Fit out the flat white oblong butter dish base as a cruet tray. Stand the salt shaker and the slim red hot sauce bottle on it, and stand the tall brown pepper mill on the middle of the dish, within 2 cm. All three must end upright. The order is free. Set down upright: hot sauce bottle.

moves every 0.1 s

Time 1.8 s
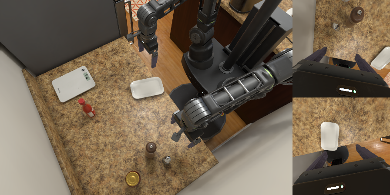C565 R502692397500600500446500584110e572613444 L540692298500600500446500584110e615618336

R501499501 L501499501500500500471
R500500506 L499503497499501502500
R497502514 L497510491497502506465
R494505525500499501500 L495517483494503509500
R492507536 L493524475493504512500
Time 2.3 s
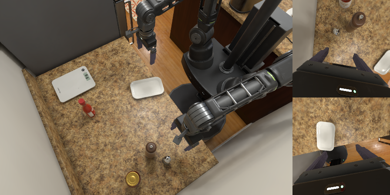C565 R500694405500600500446500584110e574613444 L538698292490599494449500586090e618617335

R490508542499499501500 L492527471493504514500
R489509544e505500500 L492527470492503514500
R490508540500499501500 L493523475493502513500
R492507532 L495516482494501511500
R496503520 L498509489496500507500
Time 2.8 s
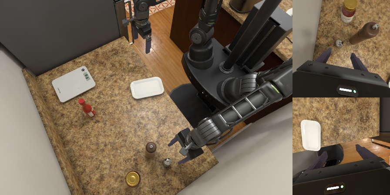C565 R494698425499600498444501583110e576613446 L534710280469594484453500588075e624618332

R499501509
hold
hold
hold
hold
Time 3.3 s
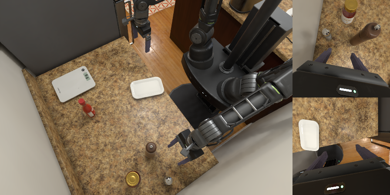C565 R493698427499600499444500583110e575613446 L534711278467593482453500588075e624618332

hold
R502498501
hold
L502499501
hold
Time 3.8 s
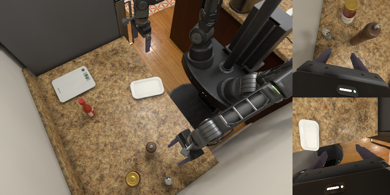C565 R494698427499600499444500583110e576613446 L534711279467593482453500588075e624618332

hold
R501500500 L499502495499496501500
L497505489499491503500
L495507484498487504500
L495509480497485503500
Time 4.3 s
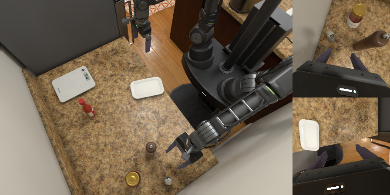C565 R494698427498600499444500583110e576613446 L532714273467591475440500580075e621618332

L495510479497484503500
L495510479497484504500
L495510478496484504500
L495510477496483503484
L495511477496484503500
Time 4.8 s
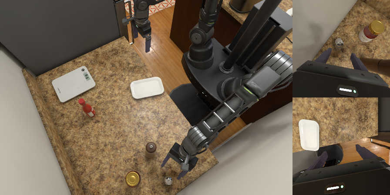C565 R494698427498600499444500583110e576613446 L530719261472588461420500560075e607620335

L495512477496485503500
L495514478497488502500
L494514481498492501500
L496511486
L498506493499499501469
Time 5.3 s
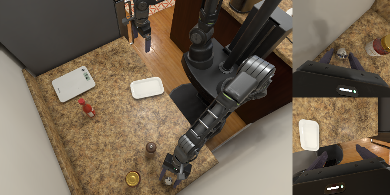C565 R494698427498600499444500583110e576613446 L526727250477585453410500543055e593627335

L500503498
L500501499
hold
hold
hold
L502492505500501500500
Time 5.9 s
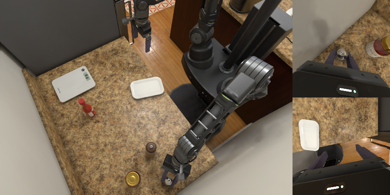C565 R494698427499600499444500583110e576613446 L526728249477585452410500543038e592628335

L503484512500503500500
L505481526500507500500
L506483539500510500500
L504486547500512500500
L501490550500513499500
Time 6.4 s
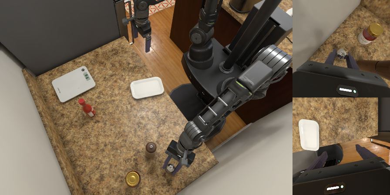C565 R494698427499600499444500583110e576613446 L527720266470584456417500556038e605619342

L496494551500512499500
L491496551501511500500
L487497550500510500500e507496516
L485497550500509500500e502497519
L483498549500507500500e499499518
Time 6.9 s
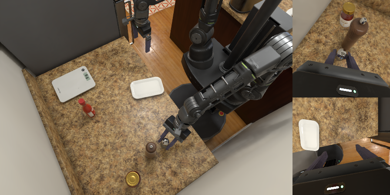C565 R494698427499600499444500583110e576613446 L522718291463585462429500571038e612616351

L482499548501507500500e497500516
L482499548501507500500e495501517
L481499548500506500500e494502518
L481500547500505500500
L481500547500506500500
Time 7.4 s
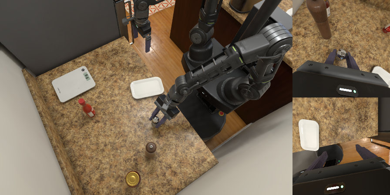C565 R494698427499600499444500583110e576613446 L511718317459585467438501579038e609617361

L481500547500506501500
L481500547500505501500
L481501547501505500500
L481501547501505500500
L482502547500505501500
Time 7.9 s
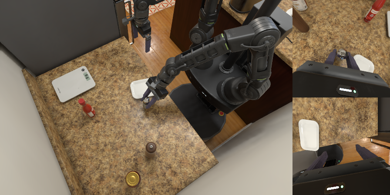C565 R494698427499600499444500583110e576613446 L498719346455585472447500585038e603620372

L483502547500505501500
L485502543500504500500
L487502538500504500500
L491502529
L496501518
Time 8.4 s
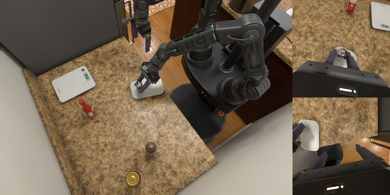C565 R494698427499600499444500583110e576613446 L489721369453585475453501588038e597626381

L499500508501501500500
hold
hold
hold
hold
hold
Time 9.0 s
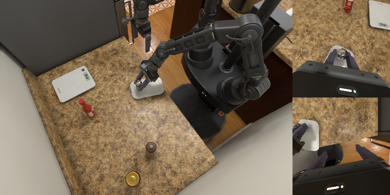C565 R494698427499600499444500583110e576613446 L489721371453585476454500589038e597626382

L502498499
hold
hold
L501499499
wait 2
L499503504
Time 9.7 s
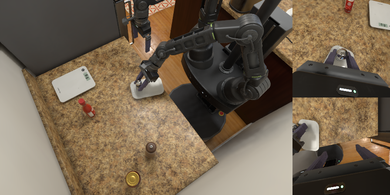C565 R494698427499600499444500583110e576613446 L489721370453585476454500589038e597626381

L497507508
L497509507
L499509503500500501500
L501507500
L502505500500500500513
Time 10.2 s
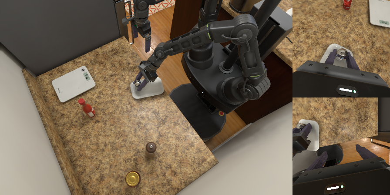C565 R494698427499600499444500583110e576613446 L487726373453585476454500589038e594628384

hold
hold
hold
hold
hold
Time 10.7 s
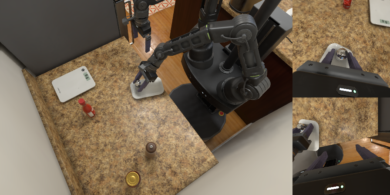C565 R494698427499600499444500583110e576613446 L487727373453585476454500589051e594629385

L501499499
hold
hold
R491501490499498502500 L510497503
R479503480497497504488 L520495505
R470505472495496507500 L531493502500499501500
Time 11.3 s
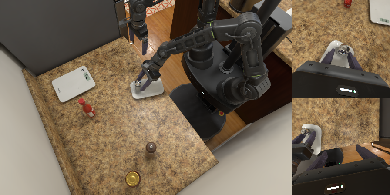C565 R487699421495600496442500581110e571614449 L493725375453585476454500589051e597627385

R466506464494495509473 L539492495500497501500
R465506459492494511500 L540493480499494500500
R465506456491493512477 L537495467499492500500
R466507455490493512500 L534496460499492501500
R466506454490493512500e463520521 L532497458499492501500
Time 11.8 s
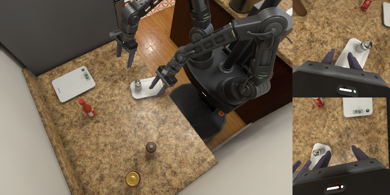C565 R468704398478595479432500574081e552620461 L513722360454584470444499583051e614620383

R467506454490493512500e461522516 L531497458499491501500
R467505454489493511500e463522509 L529497459499492500500
R469505454489493511500e466523503 L524498465499493500500
R468506454489493511500 L519498473498494500500
R468506454488492511500 L511498485
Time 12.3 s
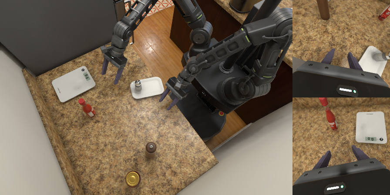C565 R450708373465583457423501563081e531634464 L526721343458583463434500575051e623617378

R469505455488492511500
R470505456488492510500
R472506457488492509500
R477506464490494508500
R483504473492496506500
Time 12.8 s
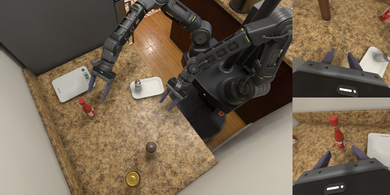C565 R435711350461567436415500552081e515650459 L526721342458583462434501575051e623617379

R491501485
hold
hold
R502499500500500501500
hold
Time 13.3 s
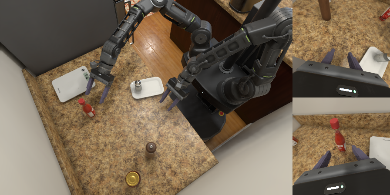C565 R433712348460564434414500552081e512653458 L526721342458583462434501575051e623617379

hold
R496503492499500501500
R490507483498500501484
R486510475498499501500e485522481
R485511473e485524477
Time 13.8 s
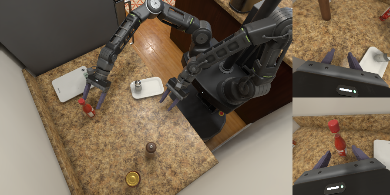C565 R428716340461562432414500551079e508659452 L526721342458583462434501575051e623617379

R487511477499500501500
R491508482
R495504488
R497501493500501500469
R499500497
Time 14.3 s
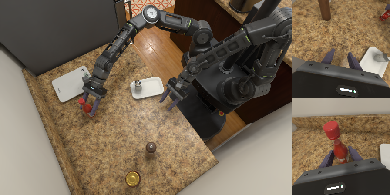C565 R423719333460562432414500551057e505666443 L526721342458583462434501575051e623617379

hold
R501499499
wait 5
R502499499
hold
hold
hold
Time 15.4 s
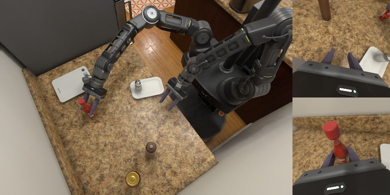C565 R423719332460562433414500551046e505666442 L526721342458583462434501575051e623617379

R507491501500499501500
R515484503500497501500
R529480506500494500500
R543483510500491500500
R552487512500488500500
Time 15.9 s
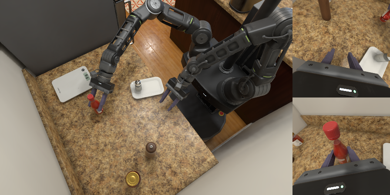C565 R435713335465562429410500544046e508658451 L526721342458583462434501575051e623617379

R555492513500486500500e510497536
R555495513500486500500e509503535
R555496513500486499500e509505533
R555496513500485499500e510505531
R555496514500485500500e511506529
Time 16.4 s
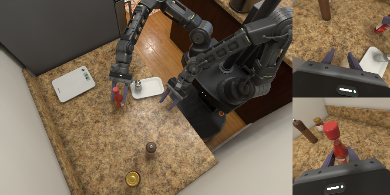C565 R468711344487562423401500517046e514657470 L526721342458583462434501575051e623617379

R555497515500486500500
R555497517500487500500
R554497520499487499500
R552499524500487499500
R548500528500488500500
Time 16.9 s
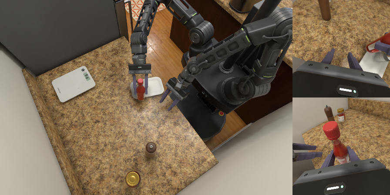C565 R496710356505562422400499493046e523660486 L526721342458583462434501575051e623617379

R544501532500488500500e518524532
R538502535500489499500e520527532
R530503534500491499500
R520503527500494500500
R512501518500496500500
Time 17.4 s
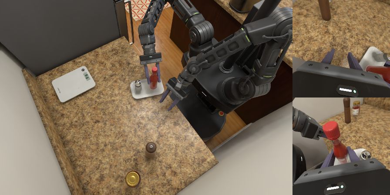C565 R512712372517562423402499478046e534671501 L526721342458583462434501575051e623617379

R506500508
R502499502
hold
hold
R503502506
R504506511
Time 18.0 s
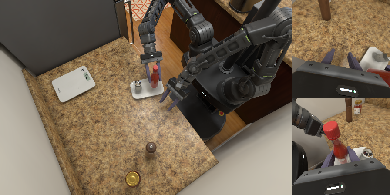C565 R513713375518562424403500476046e536673504 L526721342458583462434501575051e623617379

R504509510
R503510505
R502508502
R501506500500500500513
hold
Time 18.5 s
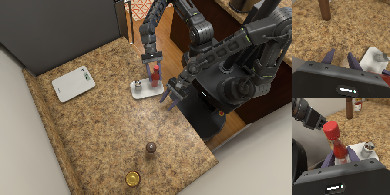C565 R514718378518562423403500477046e539676506 L526721342458583462434501575051e623617379

hold
hold
hold
hold
hold
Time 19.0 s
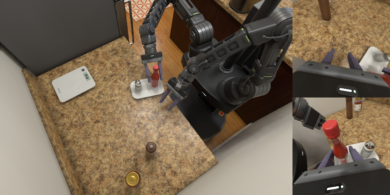C565 R514718378519562423403500477059e539676506 L526721342458583462434501575051e623617379

hold
hold
R500498507 L497494488500499501506
R498496514 L493488475500499501530
R496495522 L493483463501498500500
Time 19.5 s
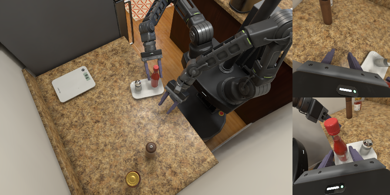C565 R513717383518562423403500477059e541677508 L524718335458582462433500574051e622616376

R494493529 L494481454501496499531
R493492533 L494479452500494500500
R493492534 L492478453500492500500
R495493529 L491478454500490500500
R496495521 L491478455500490500500
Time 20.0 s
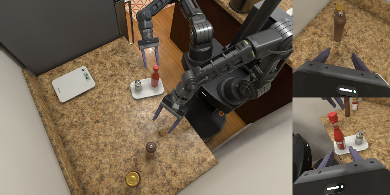C565 R509714400518562423403500477059e553682513 L519706309465583458423500564082e618615363

R498497511 L492482462499492500500
L495487471499494500500
L498493484
L500497495500499501500
hold
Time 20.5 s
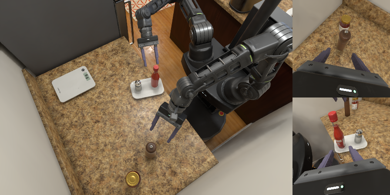C565 R508713402518562423403500477059e554682514 L517701299468583455418500558082e612616360

hold
L495501491499500500500
L488502482499500501484
L483503475499500501500
L481503473
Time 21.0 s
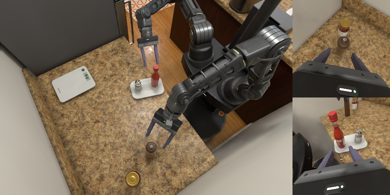C565 R508713402518562423403500477059e554682514 L512702292468582453418500558080e606617358

L484503476
L488503481
L493501488
L497500493500500501469
L499499497
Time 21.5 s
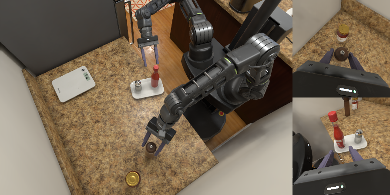C565 R508713402518562423403500477059e554682514 L506704283468582453418500558058e598621353

L501499498
hold
hold
hold
L501491504
